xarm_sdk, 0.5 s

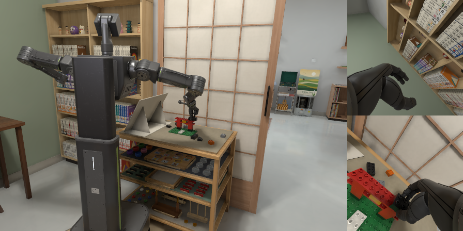R 495 -442 127, 1 1 -100, 96 -27 1, 26, tips 12 20 104, 20 58 105, 5 58 105, -9 35 47, -18 35 43. L 439 601 345, 54 45 -71, -54 -45 -71, 41, tips 13 -12 104, 20 -66 105, 5 -66 105, -8 -33 55, -18 -33 50. Base. Camera -1158 -622 578, 95 19 -25, 20 -98 3
right.set_servo_cartesian([495.1, -442.0, 126.8, 179.6, -0.5, 74.2])
right.set_gripper_position(271)
right.move_thumb(12.1, 19.9, 104.3)
right.move_index(19.9, 58.0, 105.3)
right.move_middle(4.8, 58.4, 104.7)
right.move_ring(-8.8, 35.2, 46.7)
right.move_little(-18.4, 34.7, 42.5)
left.set_servo_cartesian([438.7, 601.3, 345.3, -135.0, 0.1, -50.2])
left.set_gripper_position(434)
left.move_thumb(12.5, -12.2, 104.5)
left.move_index(20.2, -65.8, 105.4)
left.move_middle(5.1, -66.1, 105.1)
left.move_ring(-8.2, -33.4, 55.3)
left.move_little(-18.0, -32.5, 50.3)
base.move(0.0, 0.0, 0.0)

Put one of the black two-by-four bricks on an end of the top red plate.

right.set_servo_cartesian([495.2, -442.0, 126.0, 180.0, -0.4, 74.2])
right.set_gripper_position(113)
right.move_thumb(15.5, 46.7, 95.0)
right.move_index(18.0, 44.1, 101.1)
right.move_middle(4.5, 46.8, 100.6)
right.move_ring(-8.5, 35.0, 46.9)
right.move_little(-18.0, 34.7, 42.9)
left.set_servo_cartesian([440.7, 599.8, 345.4, -135.1, 0.2, -50.2])
left.set_gripper_position(435)
left.move_thumb(12.7, -12.0, 104.5)
left.move_little(-17.4, -32.4, 49.8)
base.move(-0.1, 0.0, 0.0)
